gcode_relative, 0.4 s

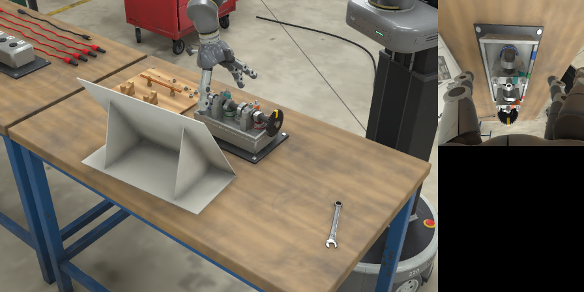R 586 -93 924, -12 18 -98, -91 -40 4, 152, tips 0 -91 176, 30 124 157, 0 91 178, -30 124 157. Base. Camera 1258 1239 1803, -36 -73 -58, -89 45 -1

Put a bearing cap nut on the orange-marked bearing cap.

G91 G1 X1.6 Y-28.8 Z21.5 A-0.8 B-0.6 C1.4 S133.2
M100 (thumb) 0.0 13.9 -0.8
M100 (middle) 0.0 -15.5 -0.5
